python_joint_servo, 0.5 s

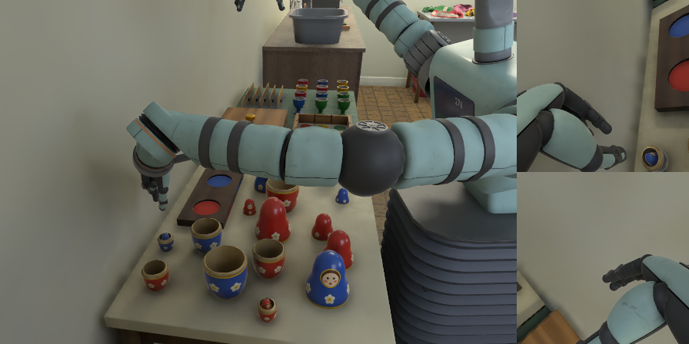R joints 137 78 -79 94 -119 110 -168, 533 -225 405, 0 0 -100, 100 0 0, 81, tips 13 -10 103, 18 89 104, 3 90 105. L joints 99 44 -74 44 136 -70 -21, 725 160 115, 1 -2 -100, -57 82 -2, 10, tips 13 -24 105, 13 -55 105, 6 -37 62. Torso joints 152. Base. Camera 531 755 508, 1 -87 -49, -100 -1 -1
right.servo_j([2.393, 1.355, -1.375, 1.645, -2.080, 1.924, -2.933])
right.gripper.move(0.081)
right.move_thumb(0.013, -0.010, 0.103)
right.move_index(0.018, 0.089, 0.104)
right.move_middle(0.003, 0.090, 0.105)
left.servo_j([1.732, 0.771, -1.289, 0.766, 2.368, -1.230, -0.364])
left.gripper.move(0.010)
left.move_thumb(0.013, -0.024, 0.105)
left.move_index(0.013, -0.055, 0.105)
left.move_middle(0.006, -0.037, 0.062)
torso.move(0.152)
base.move(0.000, 0.000, 0.000)

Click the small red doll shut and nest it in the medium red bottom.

left.servo_j([1.744, 0.774, -1.284, 0.765, 2.372, -1.249, -0.351])
left.gripper.move(0.011)
left.move_thumb(0.013, -0.023, 0.105)
left.move_index(0.013, -0.057, 0.106)
